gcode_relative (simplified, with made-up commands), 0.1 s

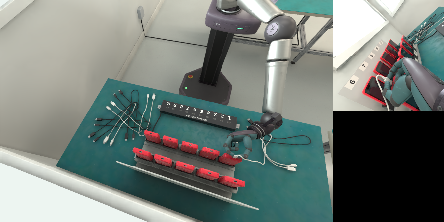R 813 187 155, 100 -2 -2, -2 -100 -1, 2, tips 19 34 107, 19 56 109, 7 45 63, -10 43 56, -22 42 51. Base. Camera 985 17 754, -41 -21 -89, -35 93 -6

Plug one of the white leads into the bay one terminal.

G91 G1 X0.7 Y0.6 Z0.1 A-0.9 B1.5 C2.1 S0.0
